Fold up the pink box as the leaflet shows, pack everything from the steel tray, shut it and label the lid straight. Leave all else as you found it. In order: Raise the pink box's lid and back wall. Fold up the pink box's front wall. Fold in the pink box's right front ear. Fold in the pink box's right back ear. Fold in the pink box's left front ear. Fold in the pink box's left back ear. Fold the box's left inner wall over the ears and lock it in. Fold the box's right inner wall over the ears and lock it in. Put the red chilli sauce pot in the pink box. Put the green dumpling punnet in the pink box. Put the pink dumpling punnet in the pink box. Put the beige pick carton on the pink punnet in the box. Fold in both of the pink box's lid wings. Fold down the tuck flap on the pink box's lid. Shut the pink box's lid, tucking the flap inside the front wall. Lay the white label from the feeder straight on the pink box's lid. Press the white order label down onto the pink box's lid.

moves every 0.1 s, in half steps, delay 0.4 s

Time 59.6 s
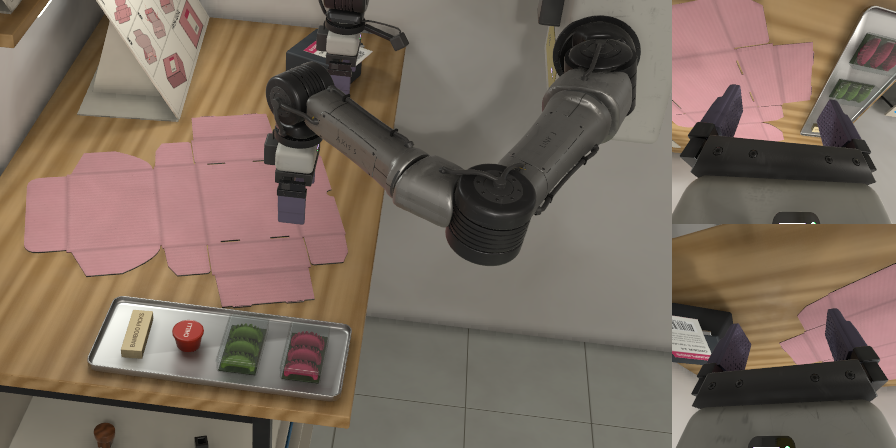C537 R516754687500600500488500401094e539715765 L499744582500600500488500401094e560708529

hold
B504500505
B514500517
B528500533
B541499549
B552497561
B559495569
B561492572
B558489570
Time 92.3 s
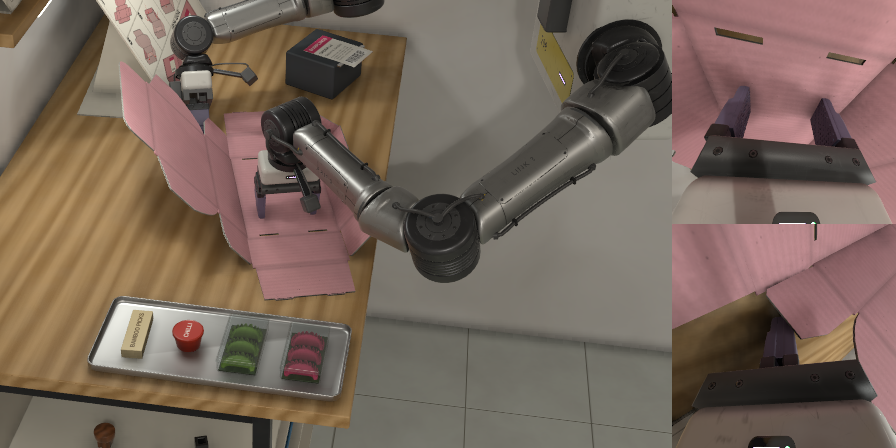C537 R454779675513574434515433427000e522728737 L494780625497599513402500480076e551742560

R547474465534504531500
R543482458547504528500e478422479
R543496455554506518500e470422441
R539504451553508508500e470438414
R533514448548508499500
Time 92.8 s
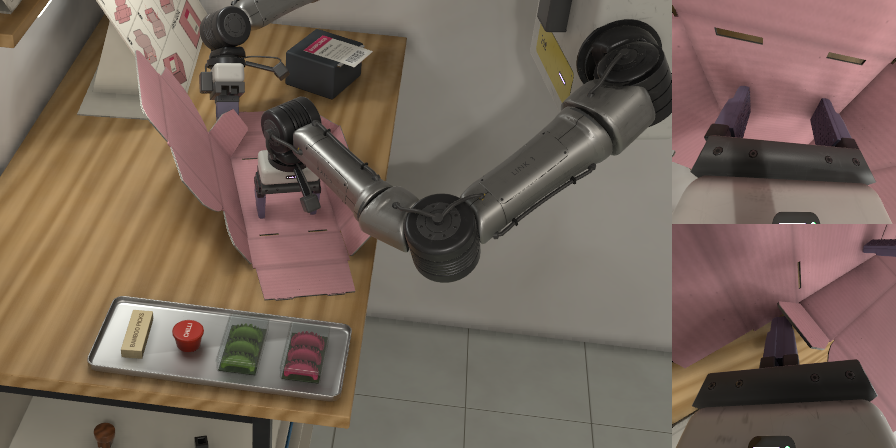C537 R467773673504580440520441422000e525724755 L494780625497599513402500480076e551742560

R520522441539506492500
R505526441532504487500
R490528447523502487500
R483524461515500489500
R490516480507500493500
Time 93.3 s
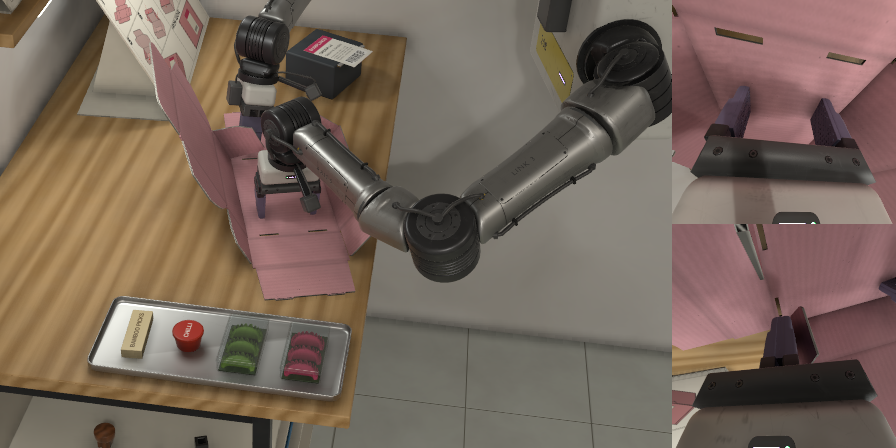C537 R476772661490598481522483404000e519707740 L494780625497599513402500480076e551742560

R500502503500500500500
R514486530488498508500
R519470556477498513500e500474616
R504468570465498513500e510482635
R491472573464496511500e517496625
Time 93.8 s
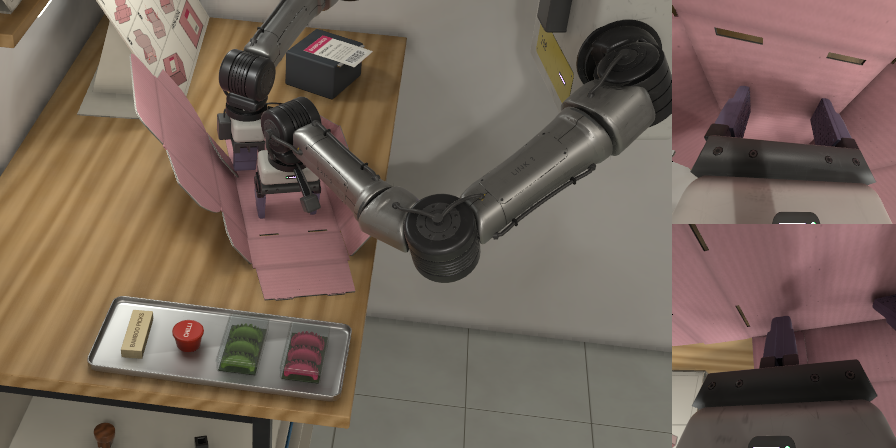C537 R475777650498600499519500402000e518710717 L494780625497599513402500480076e551742560

R491474576476496506500e522498607
R495476569487498501500
R500488541494500500500
hold
hold
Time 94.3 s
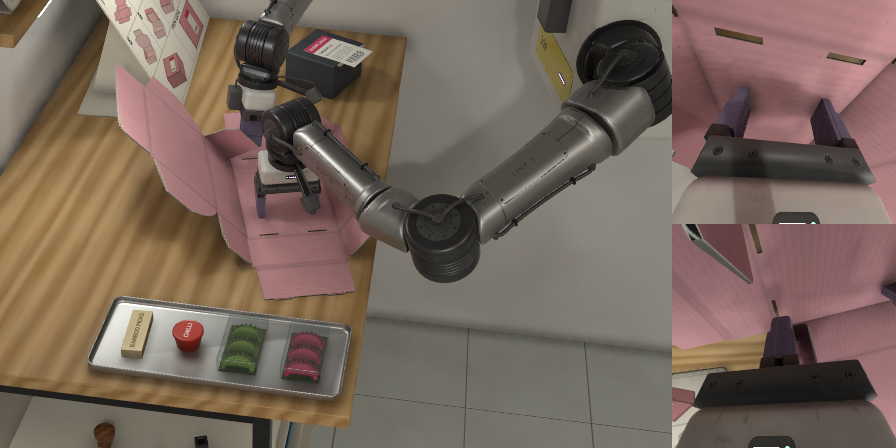C537 R476771663489597479522482404000e519707743 L494780625497599513402500480076e551742560

R501500499
hold
hold
R500464500500500500540 L501478499500500500460
R501430499500496500540 L501438499500500500460
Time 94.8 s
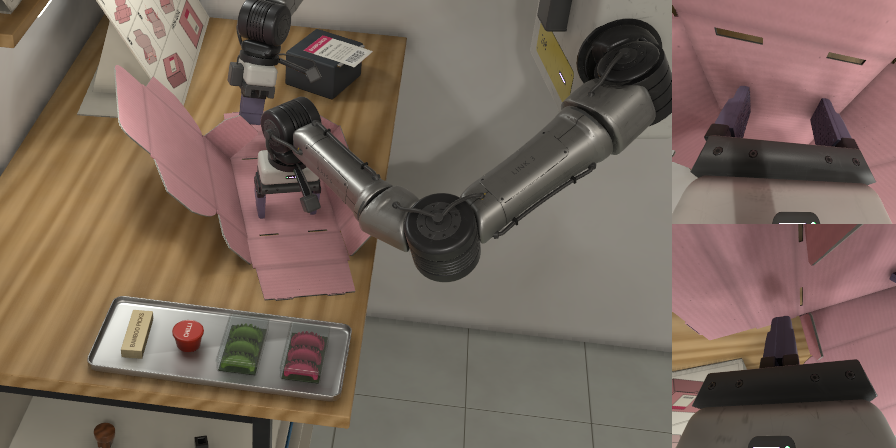C537 R475768672488595473523476406000e522707753 L494780625497599513402500480076e551742560

R503416492503482503540 L500404500503498500460
R511430482507462505540e498460489 L506404497503490500500
R520462468511436506540e493472471 L533426486502464496500
R527496462514416506540 L563454475502436490460
R532514458515406508540 L584482467503416486460e543508450
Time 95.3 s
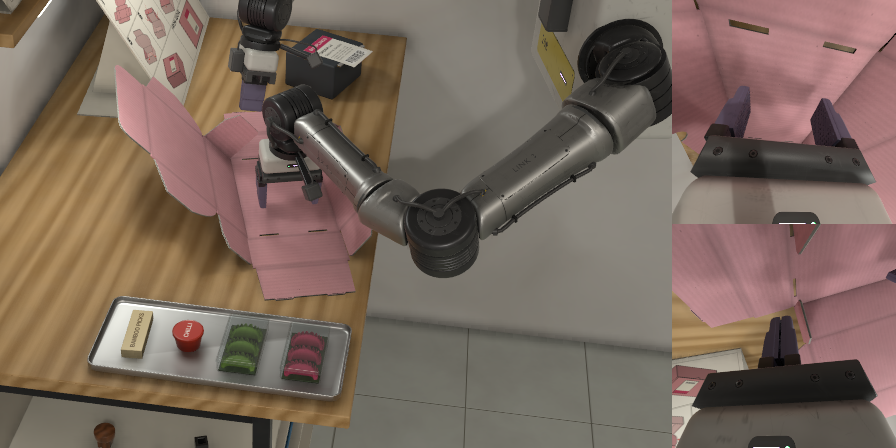C537 R476759672488596473525476406005e522703754 L494772625497599513402500480076e550739559

R530514456515406511540 L591500466503408486460
R529512457515404511500 L591508466503406486461e558506442
R527514459515406511500 L589510467502406485500e556494440
R525524459514410509500 L589514464502406485500e561498445
R523538460511418509500 L586524467503410486500e566508451
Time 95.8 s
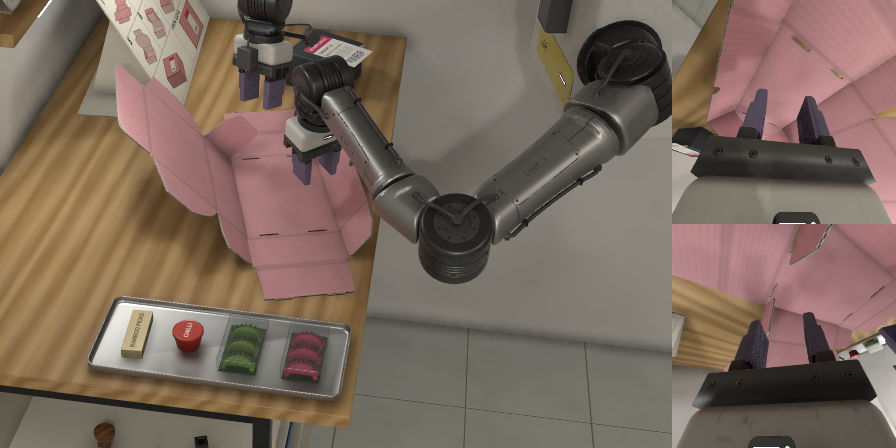C537 R482753663499598479580488441050e520699746 L507758619497599514423506436036e554735551

R517562468503446506500 L571546473503428489500
R511584479496478501500 L550568484503450492500
R505592487493496498500 L532580490502466493500
R503584489493500498500e503548492 L523578493502476496500
R500566492 L512550495
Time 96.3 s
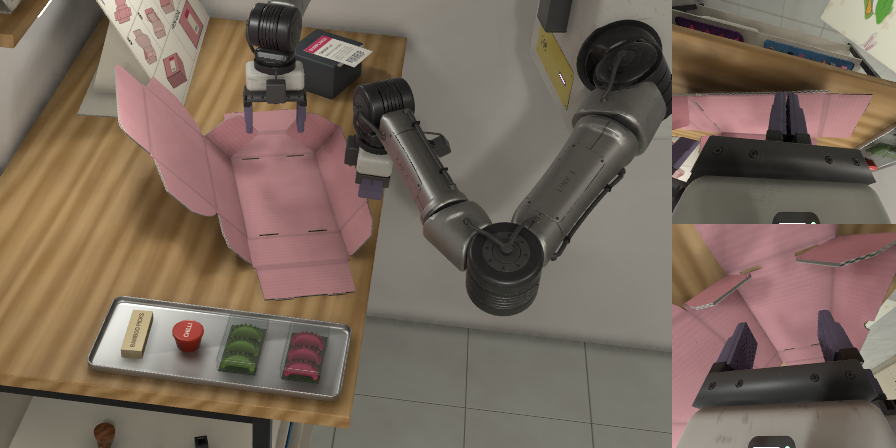C537 R488760653502600491599500515076e518701733 L530762610497599514496513401000e570736537

R500548494 L500518494500496500500
R497524500 L474500480
L451498461
L441488453
L435476462
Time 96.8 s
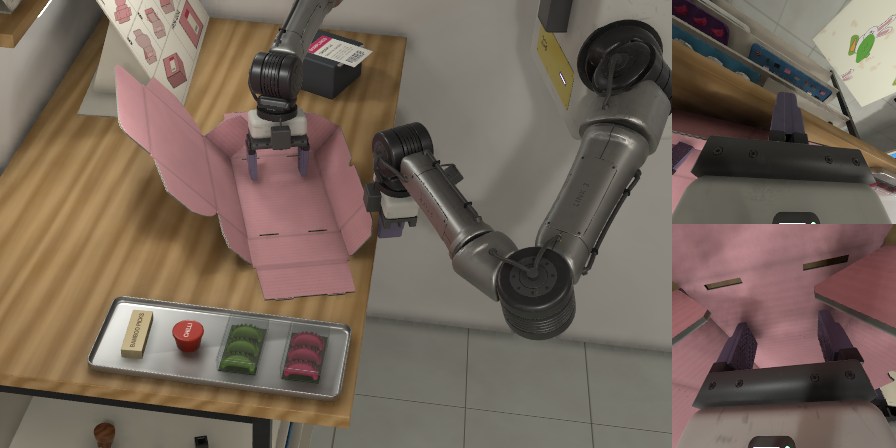C537 R489780649503599487598499520076e518713729 L537778608497599514520514403000e581743533

L430474483
L428478504
L431486528
R501518501 L439492543
L449498557497500500500
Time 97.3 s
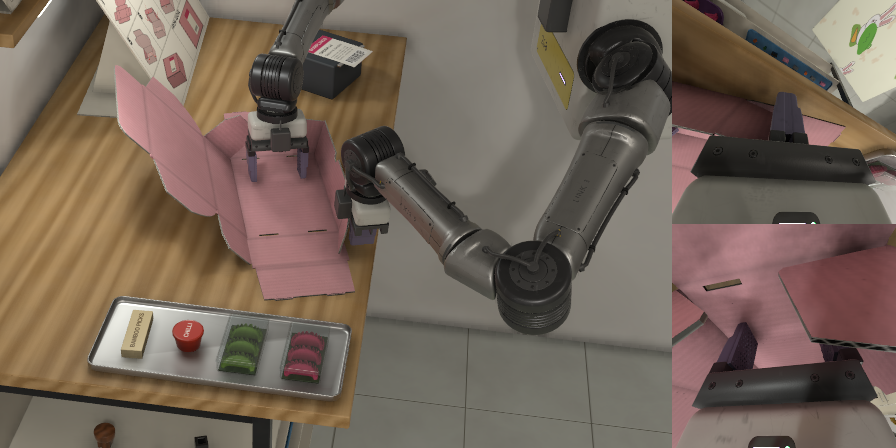C537 R489780649503599487598500519076e518714728 L525776600497599514520514403000e580740532

L462502565494500500500
L484508571490500498500
L504512570487500498500
L521518559490500498500
L531520545494500500500e488510522
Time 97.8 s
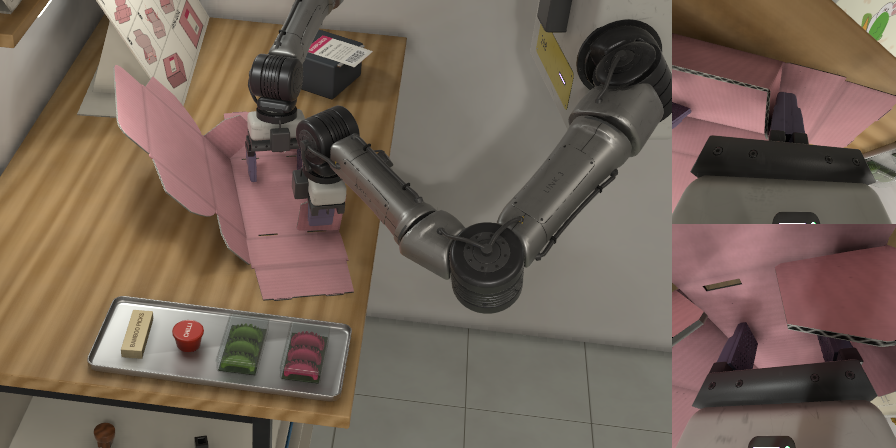C537 R489780649503599487598500519076e518714728 L507773609498599513520513403000e565741543

L523514525
L507502505
L484490468506500500500
L470478435510500502500
L477476410513500502500
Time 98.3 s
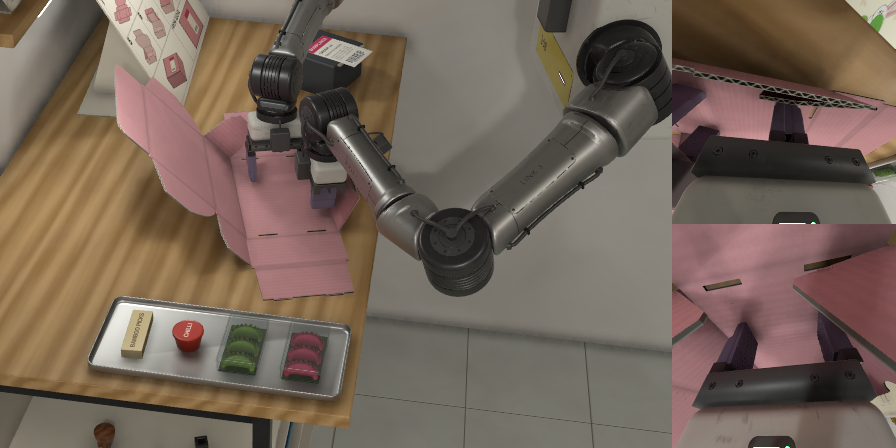C537 R489780649503599487598500519076e518714728 L510776624499600505520505402000e556744555

L492484405513500502500
L484492409522500504500
L464494416534500507500
L444496421546500509500e544512471
L434498428555500512500
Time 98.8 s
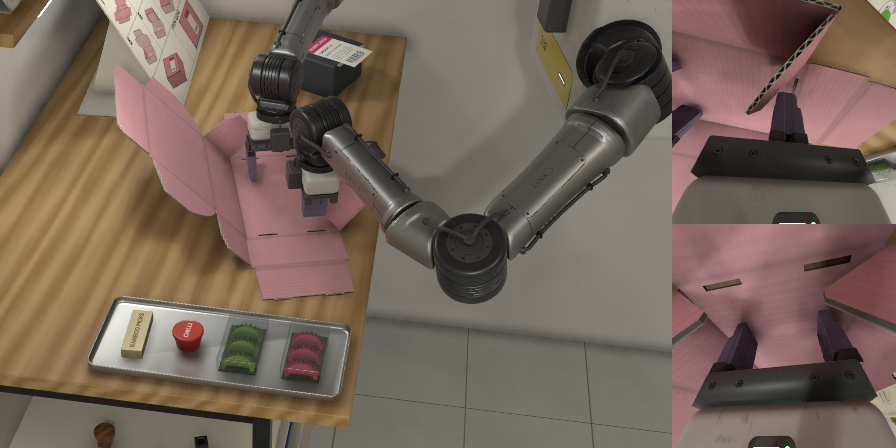C537 R489780649503599487598500519076e518714728 L505773611498599512520512403000e560741548

L431498430560500513500
L435496435556498514500
L458500457535498509500
L485502487514500503500
hold
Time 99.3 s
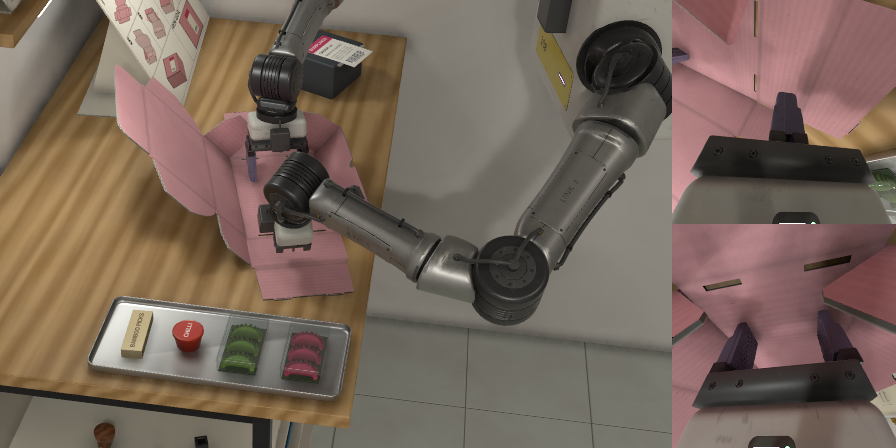C537 R489780649503599487598500519076e518714728 L493771590491587548517549414000e572742538

L501500501
hold
L496500498
L468500494
L434500487
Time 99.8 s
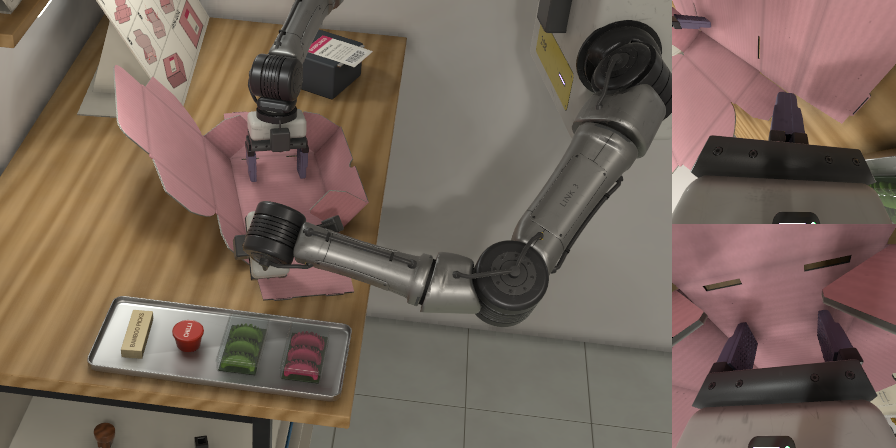C537 R489780649503599487598500519076e518714728 L486771583487574566514568428000e572745540

L414500483
L419502485
L449516503497500500500
L478530523
L496542534
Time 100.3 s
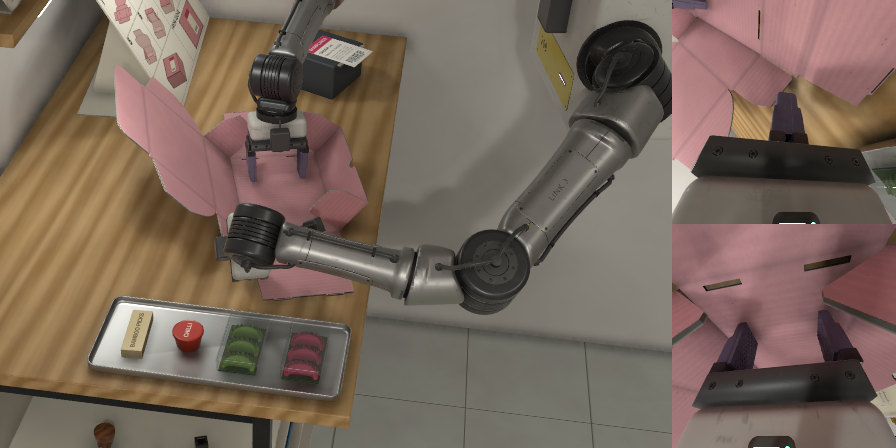C537 R489780649503599487598500519076e518714728 L479771581487574566515567428000e566744544

L503538533
L520522525
L540506515
L551492508
L550484514e543506461
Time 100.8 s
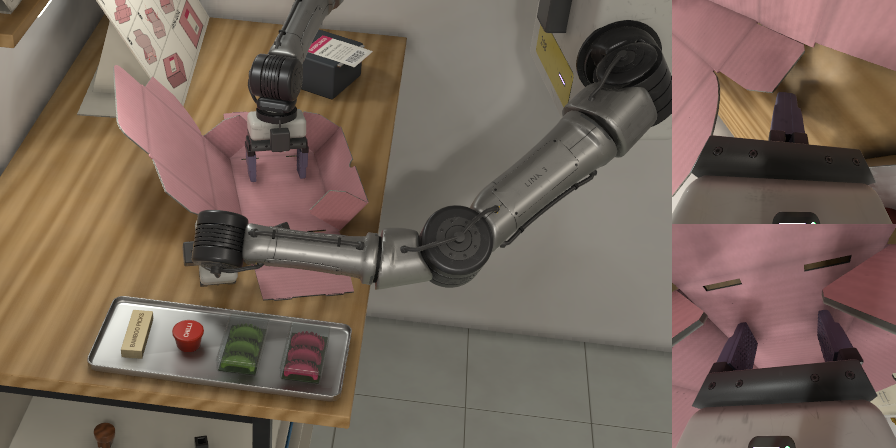C537 R489780649503599487598500519076e518714728 L467777584487574566515567427000e555742555

L546478520497500503500
L544476527493500507500
L538476539477500513500
L532476547458498517500
L524482553447496510500
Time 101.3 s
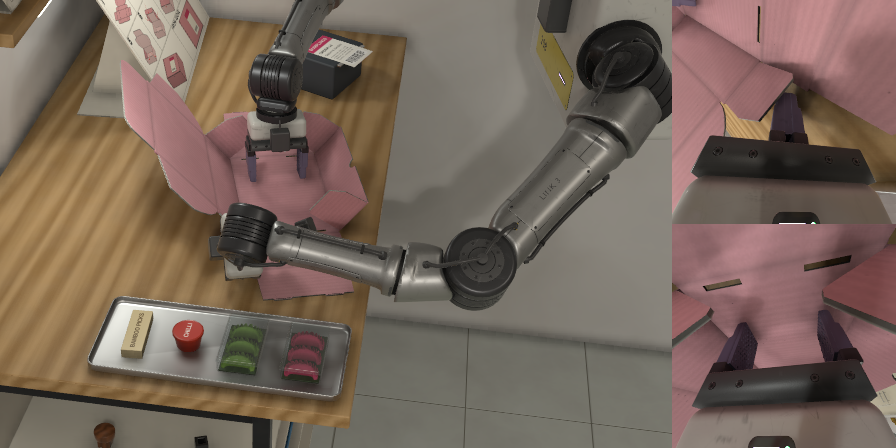C537 R489780649503599487598500519076e518714728 L477776589486575565514566427000e563746549

L520492555442492499500
L517502560445492488500
L513510564453492484500
L500520562464496479500
L485526557474498475500
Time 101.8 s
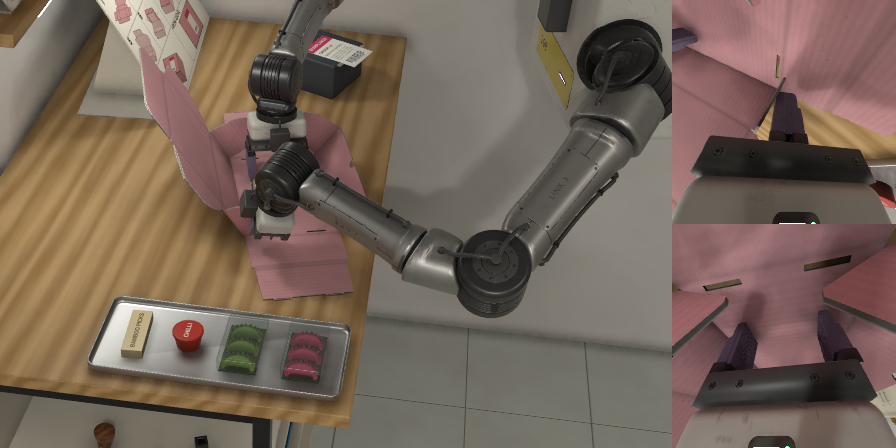C537 R489780649503599487598500519076e518714728 L485771598478588543510546412000e567744543

L471528545484498477500
L467526533489500483500
L479516516493500490500
L497504503499500499500
L522488480507500510500
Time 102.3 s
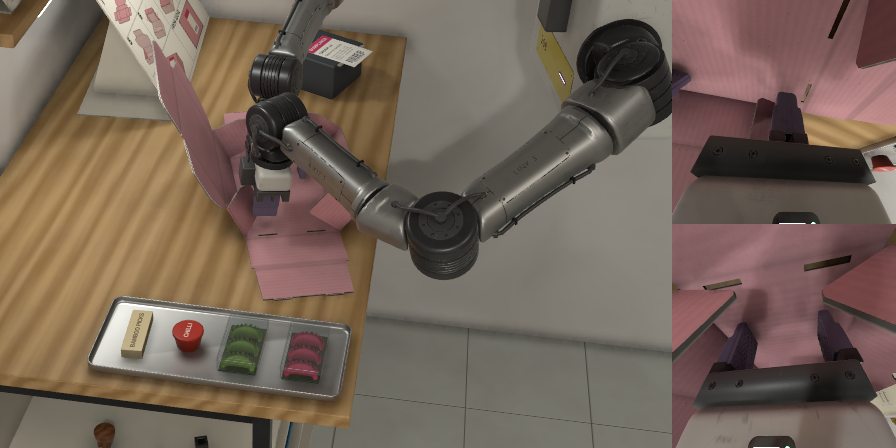C537 R489780649503599487598500519076e518714728 L485775615493600503519505402000e551740559

L539474459515502519500
L534470439524502524500
L520472430529504525500
L520472424522504518500
L526474430514502509500e555484433
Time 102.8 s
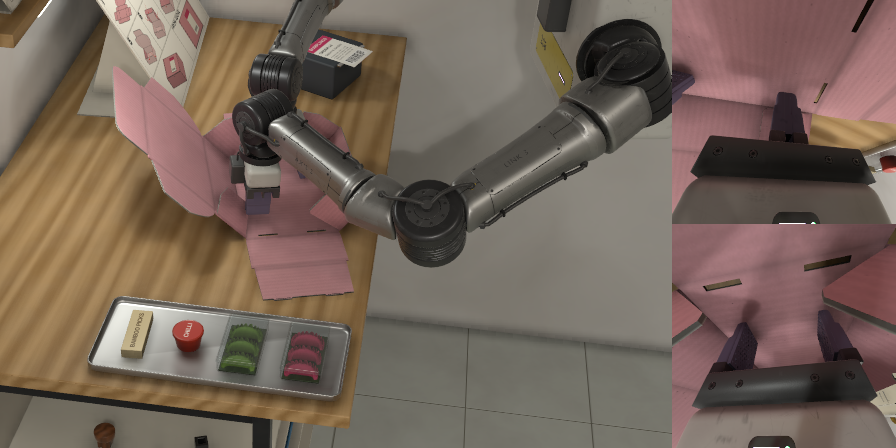C537 R489780649503599487598500519076e518714728 L483775616494600503519504402000e547740565

L519484456
hold
hold
hold
hold
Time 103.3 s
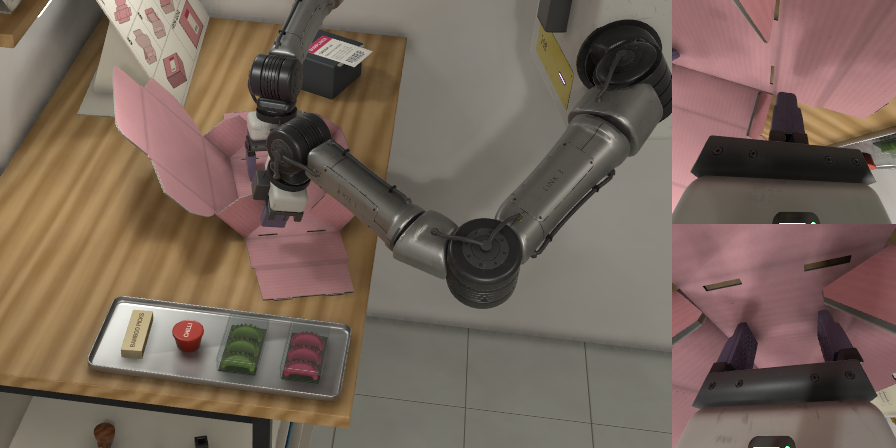C537 R489780649503599487598500519076e518714728 L490768598479596520515524404000e564740543

hold
L501502499
L503502497
hold
L501500499
hold
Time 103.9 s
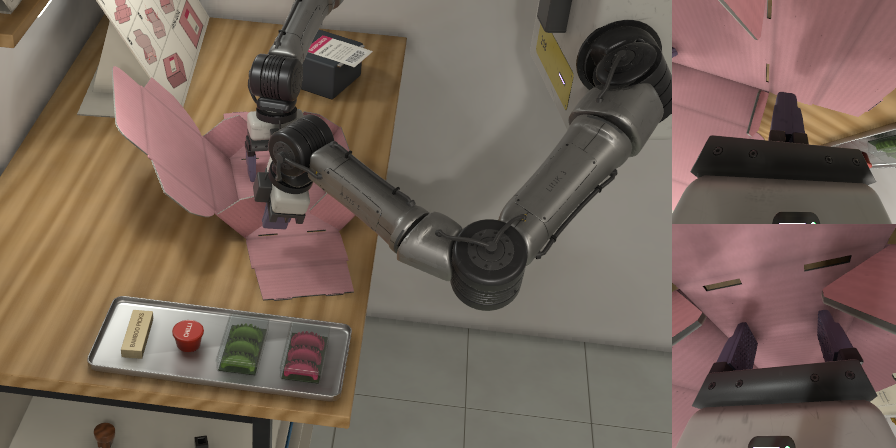C537 R489780649503599487598500519076e518714728 L490768598479596521515524404000e565739542

hold
L522498461492500491500
L542496421485498484500
L551498399480498481500
L552506403481498479500
L548522413482498481500
L542540424485498484500
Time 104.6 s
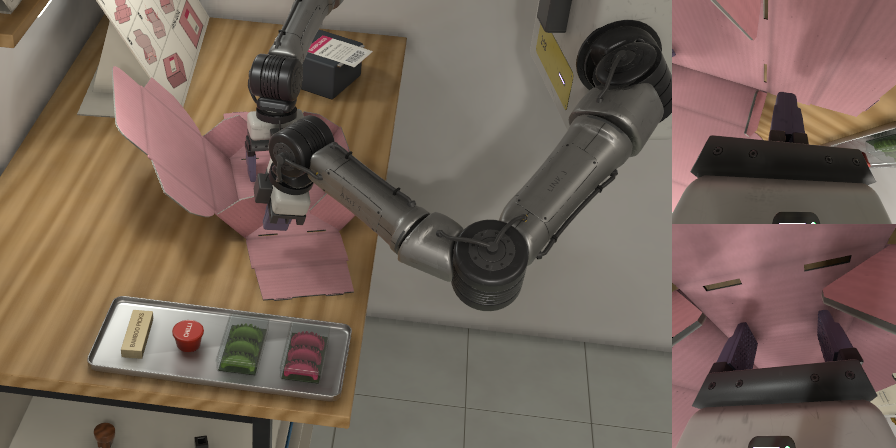C537 R489780649503599487598500519076e518714728 L491768595481596519515522404000e566738540

L529552449489500488500
L517554471493500493500
L509548489
L504536499
L501520501
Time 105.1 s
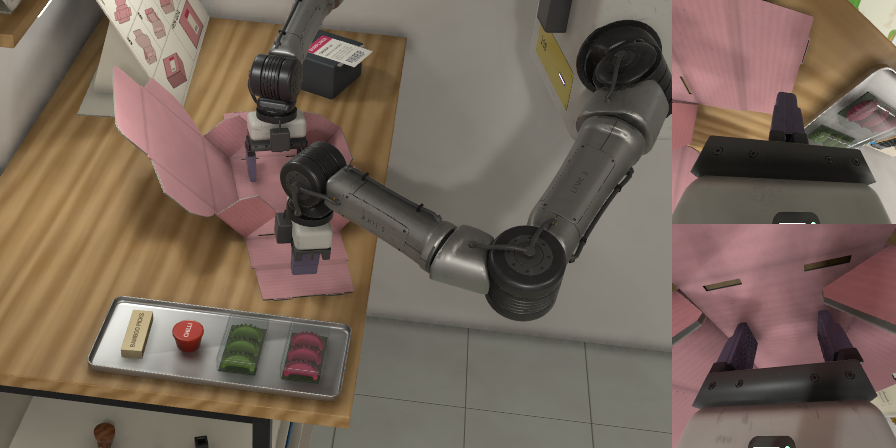C537 R489780649503599487598500519076e518714728 L503772571497600503519503402000e576733531

L500508503
L498508507
L498508513
L496508520
L496508525
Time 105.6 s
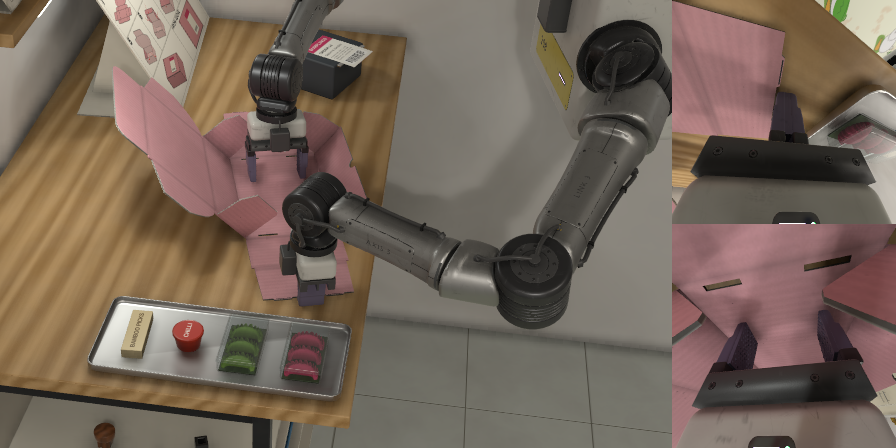C537 R489780649503599487598500519076e518714728 L505781568500600500519500402000e579736531

L498508521
L498506521507500502500
L499496523524502505500
L498486524543502509500
L498482521557500512500
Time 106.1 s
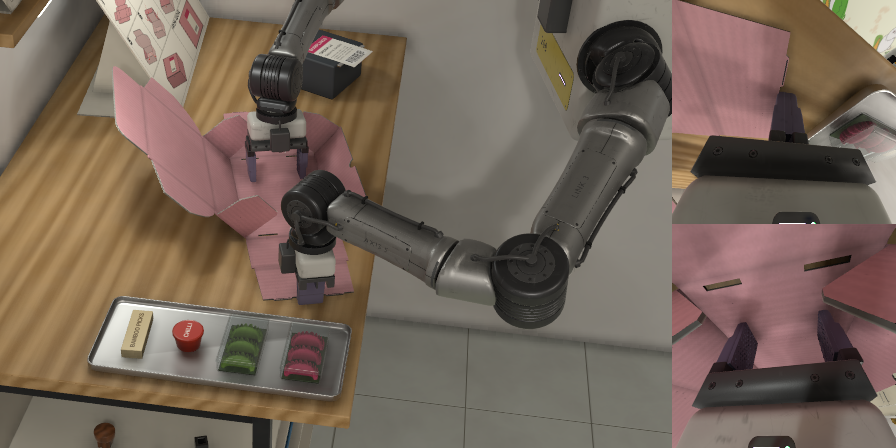C537 R489780649503599488598500519076e518714728 L505781568500600498520498402000e577737532

L498486518563500513500e542504481
L499492520564502514500
L498492524563502513500
L497488530553500511500
L496482537543500509500
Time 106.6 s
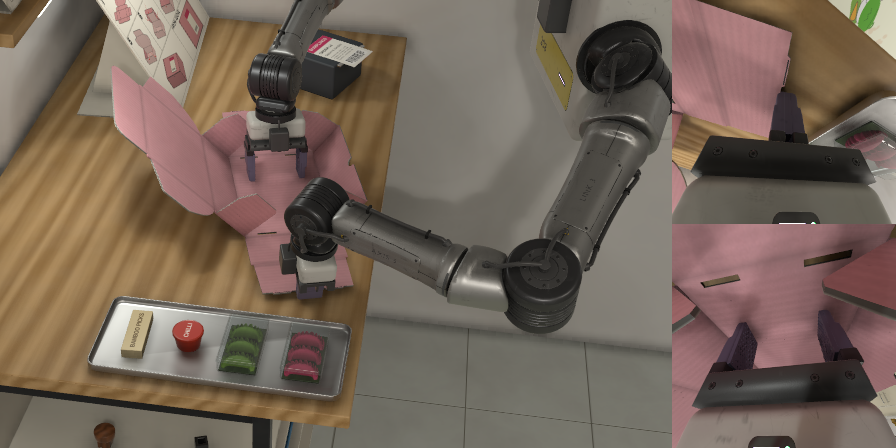C537 R488780650503599488598500519076e518714729 L505779570496597522519523405000e582737529

L494476546528500504500
L492470556
R506518497 L491470565501502501500
L491478565494502500500
L493488555493502498500
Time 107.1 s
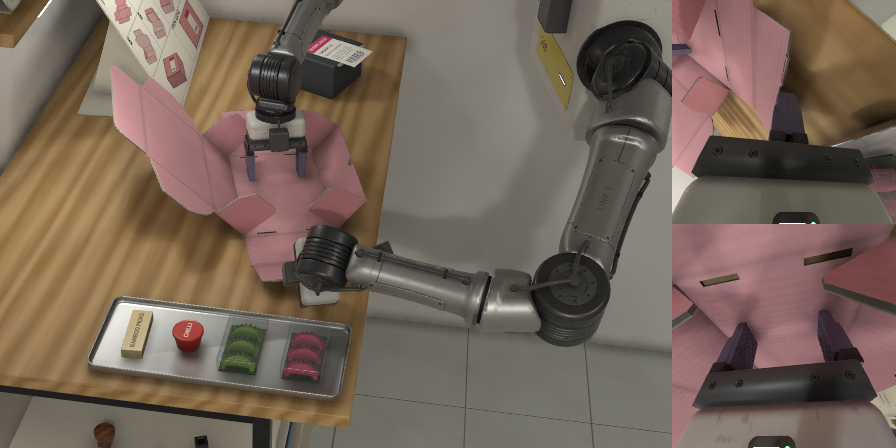C537 R488780650502599488598500519076e518714729 L504775573487575564515566426000e590740527

L497490530494500500500
L505512487503500500500
L510540458511500501500
L514560441510500502500
L514562444
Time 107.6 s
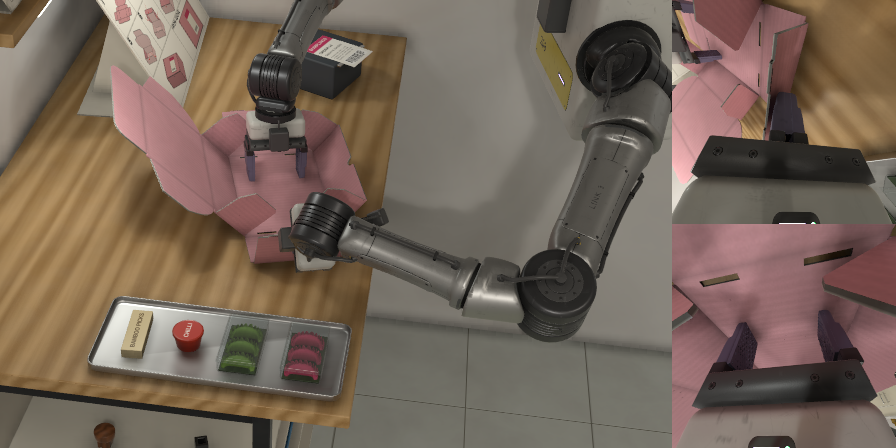C537 R488780650503599488598500519076e518714728 L502767585487574566514567427000e586740529

L510540464
L505516485
L503502497
hold
R506512497497500500517 L503500500
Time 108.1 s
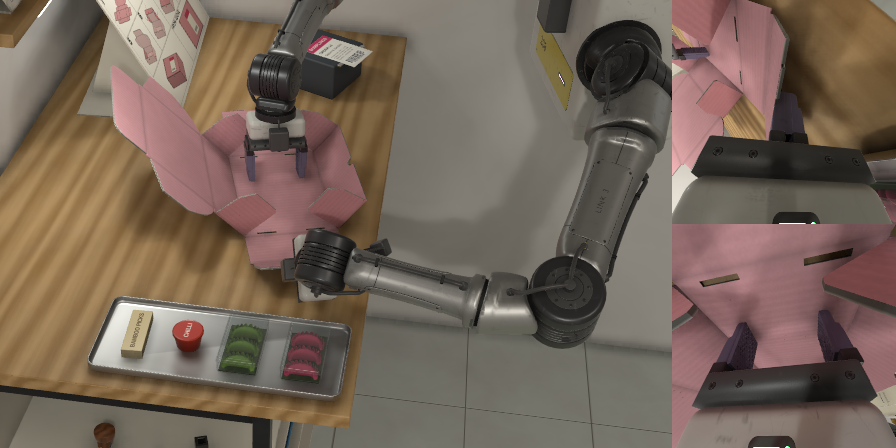C537 R488780650503599488598500519076e518714728 L504777576487571569513571430000e590743528

R506474497 L501500504
R504428499e497458511 L500500508
R499392501e497436514 L498500507500498500500
R492390510501500499500e497438511
R482416533509498489500e500454508 Le500498500
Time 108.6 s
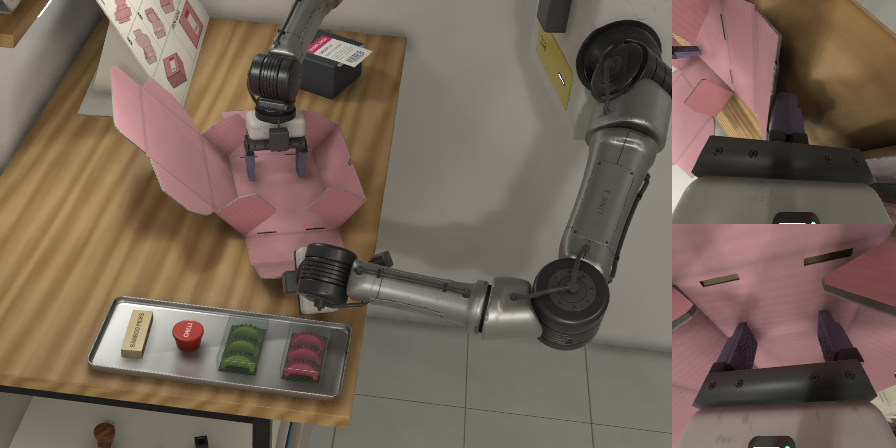C537 R488780650502599487598500519076e518714728 L504779574486571569513570430000e591743528

R470448560519498480500 L500502500
R461474576524498476500
R461488573522498477500
R475510547515500487500 L500500500
R492528518
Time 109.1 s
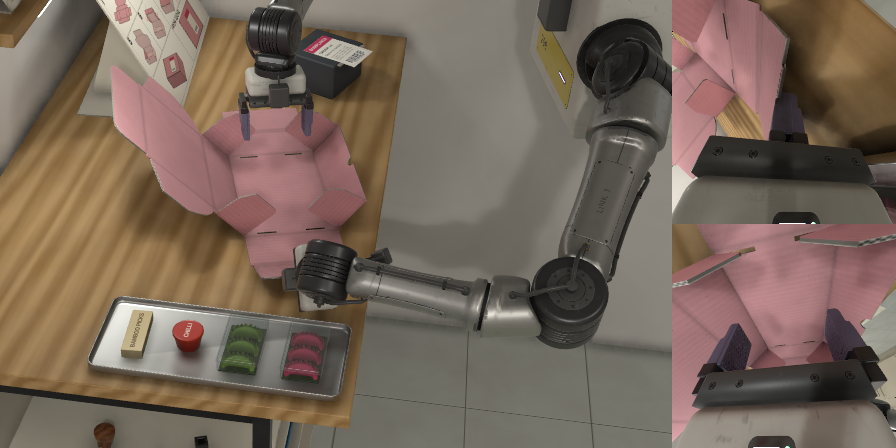C537 R487758652505599489598497520093e518701731 L504778575486571569514570430000e591743528

R501526501
R503512500
R514512503
R527514505
R535516506
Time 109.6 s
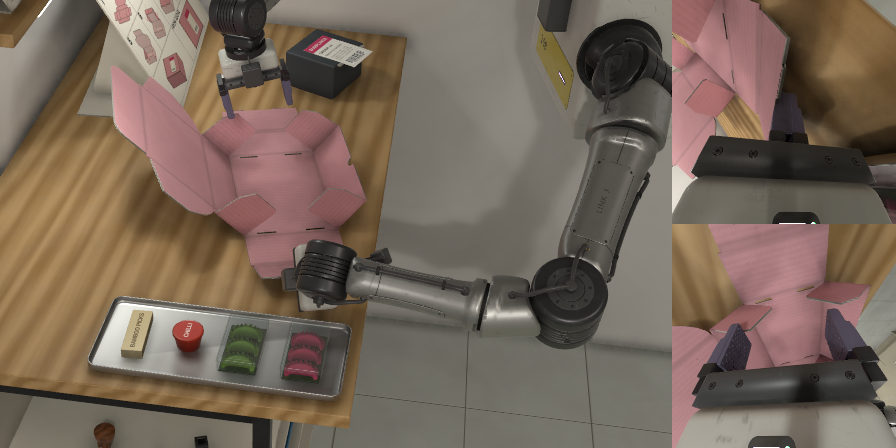C537 R480756666520598504596479519093e517701731 L504778575486571569514570430000e591743528

R535518506e502500517
R532518506
R527520505499500501500
R517520504498500510500
R508520500498500515500
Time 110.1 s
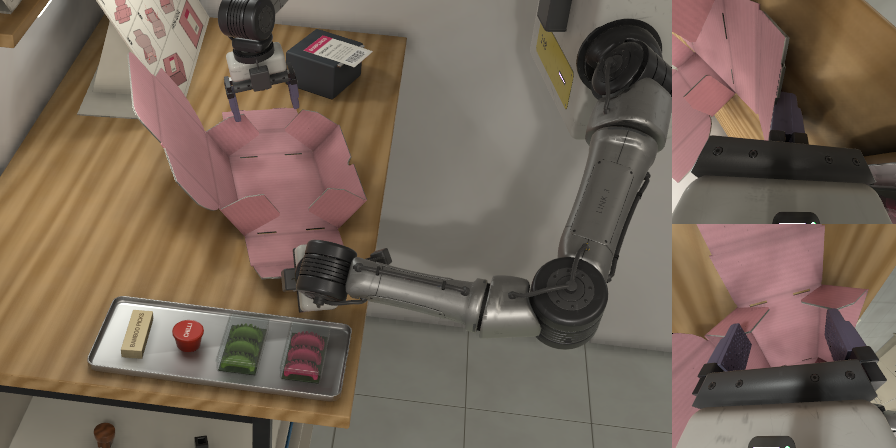C537 R484757667519598504596481519093e518702734 L504778575486571569514570430000e591743528

R503514500498500510500
hold
hold
hold
R497514500499500499460
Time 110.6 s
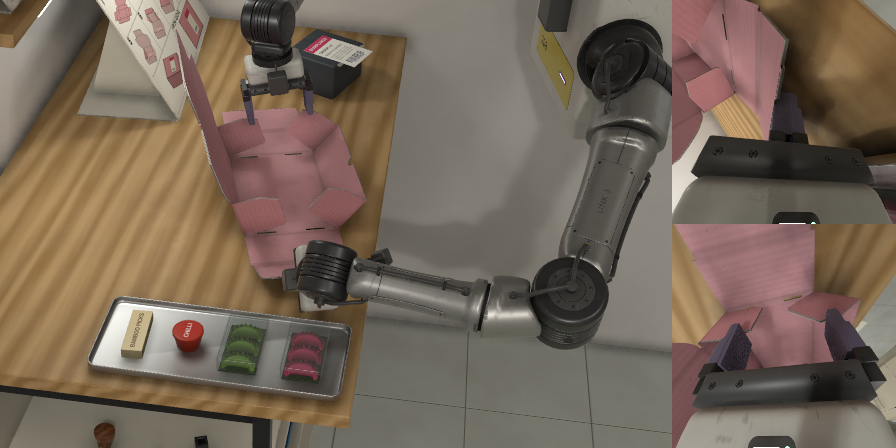C537 R489760668511599502598489519092e519701739 L504779575486571569514570430000e591743528

R492518500500500497460
R490522501501500499460
R491524502
R494528503500500500460
R497528503498500504460
R497526503498500507463
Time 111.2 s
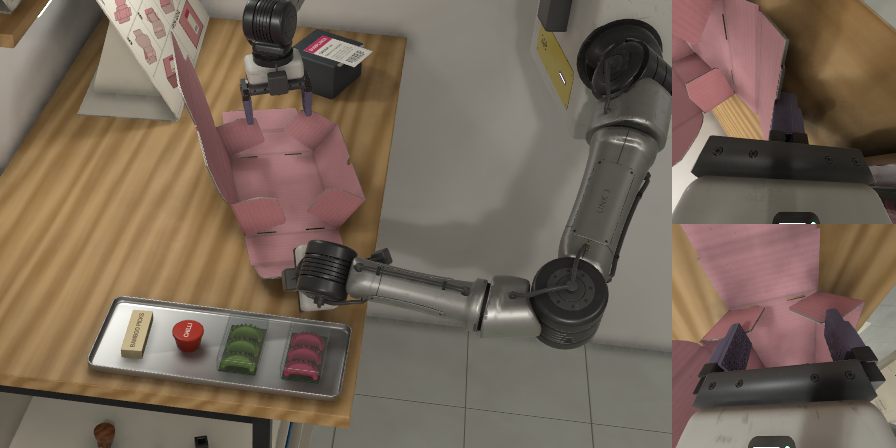C537 R488760668510600501598490519092e519701740 L504779575486571569514570430000e591743528

R499526501498500513500
R501528499498500513500
R503528500498500510500 L503500503
R504524499 L499490520497500500500
R506522500 L495480539496500498500
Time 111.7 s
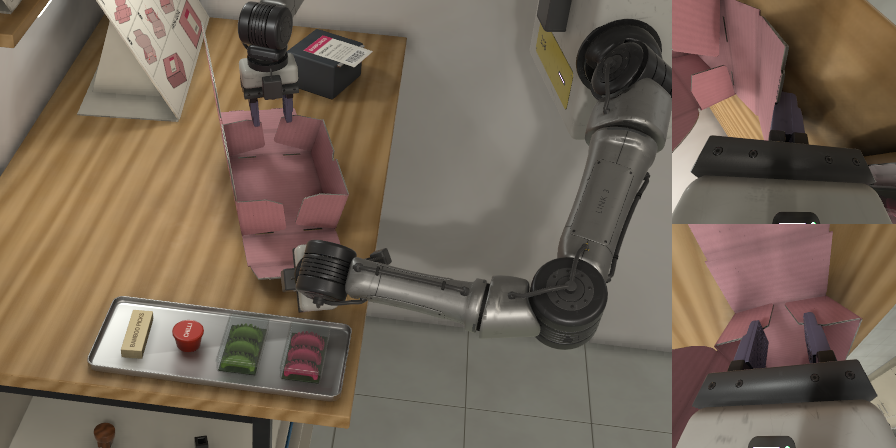C537 R485763668507600501598493520041e519702740 L503778575486571569514570430000e591743528

L492474553494500497500
L492476559493500498500
L493474558493500498500
L495466554493500498500
L497462544483500496500
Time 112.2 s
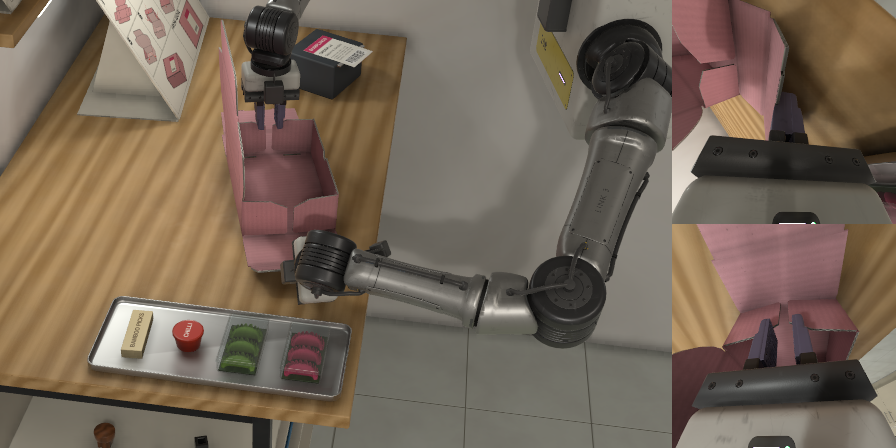C537 R484765668499600500598501520022e519703741 L503776578486572568514569429000e589742529

L495462539475502493500
L495464539469500493500
L495468539468500494500
L499482525478500496500
L502494511490500498500
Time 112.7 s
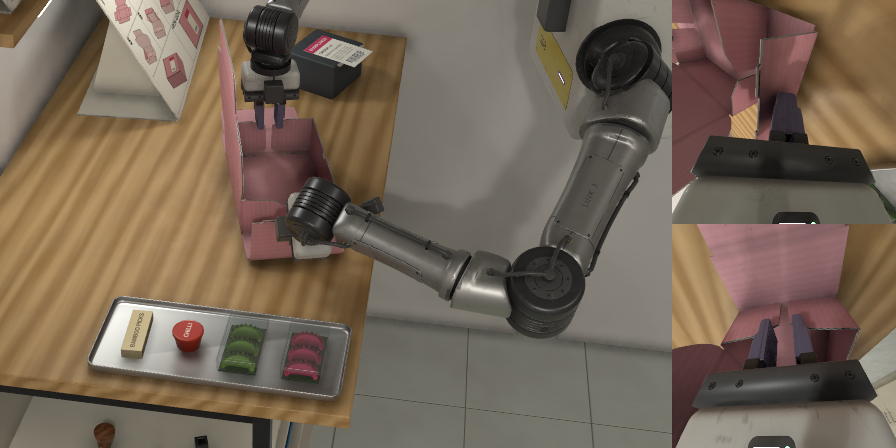C537 R484765668499600500598501520022e519703741 L501767590488578561516562423000e582740531

hold
hold
hold
R508522500 L500500503482500495540
L495496507466502493540
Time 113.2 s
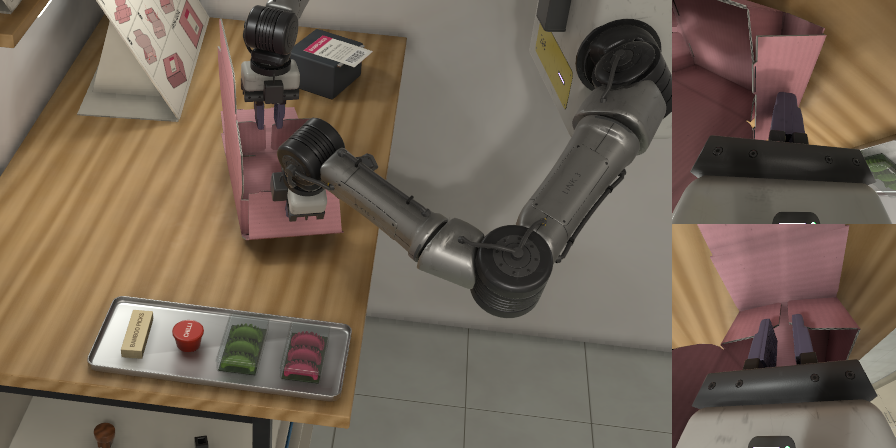C537 R484765668499600500598501520022e519703741 L499760597491590543518544412000e572736535

L492492518468502494540
L493492525478500496540
L496494531483498496540
L496496534486500497540e465488527
L496500534486500497539
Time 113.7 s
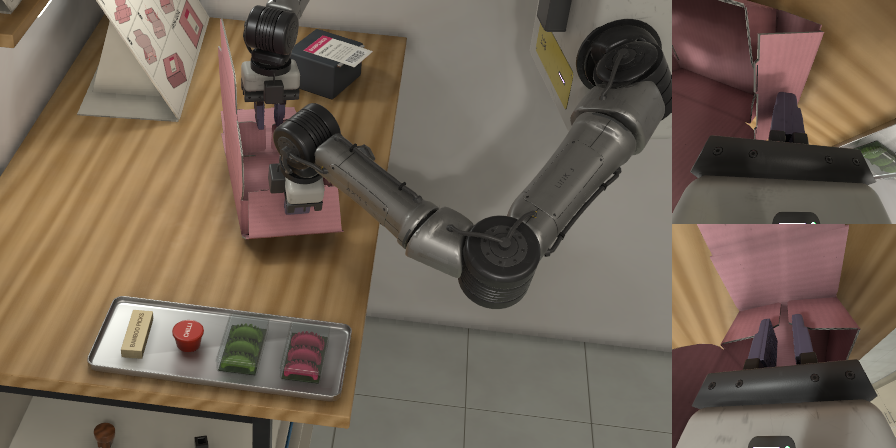C537 R484765668499600500598501520022e519703741 L498759598494595529518530406001e568734537

L496504534489500497500
L496514537493500498500
L496528537
L497538530497500500500
L500546521496500498500
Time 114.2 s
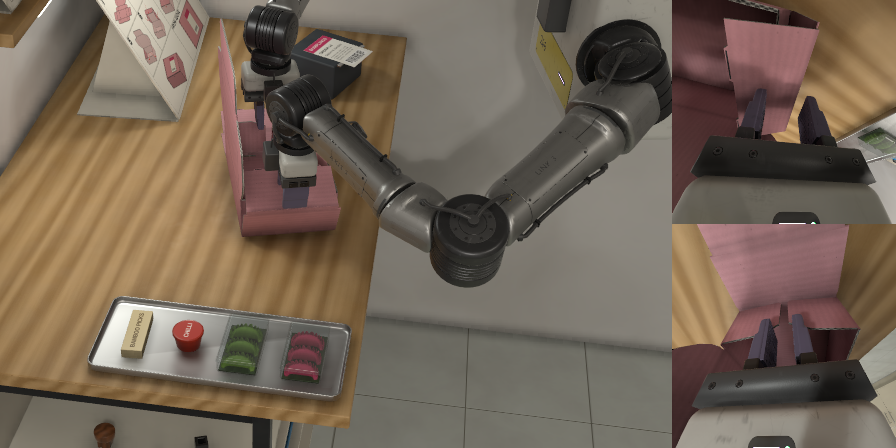C537 R484765668499600500598501520022e519703741 L496758606497599515519516403046e558731545

L502552511493500498500
L505554506493500498500
L506552500
L506548497497500500500
L504540499496500498500
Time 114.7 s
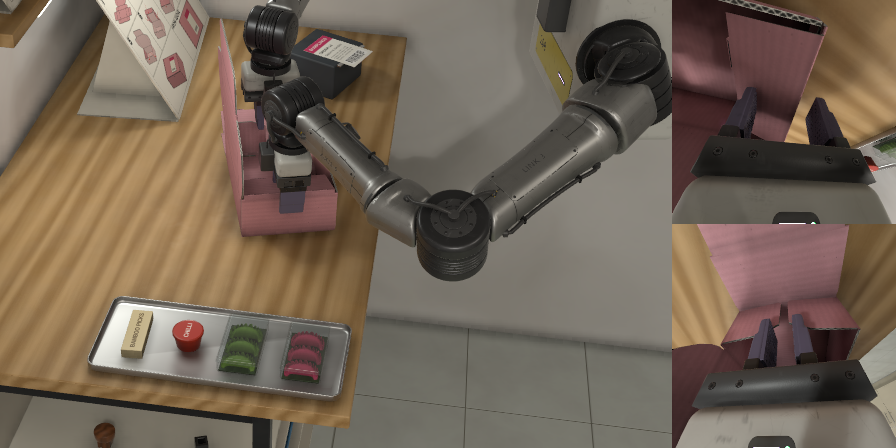C537 R484765668499600500598501520022e519703741 L495766613498599512519512402062e554734551

L503530503496500498500
L503520503
hold
hold
R508520500 L505516493489500497460
